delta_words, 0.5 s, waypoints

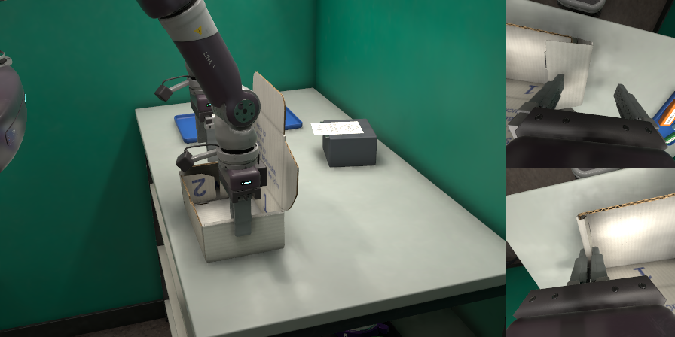R -40 525 870, 0 100 -1, -28 1 96, 9. L -110 474 1114, -1 100 1, -28 -1 96, 94. Base. Camera 585, -2 43 90, 100 4 0

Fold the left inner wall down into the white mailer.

R left 1 down 12 tipaway 0 close 9 L right 14 down 30 near 47 tipaway 0 close 44 B500500500
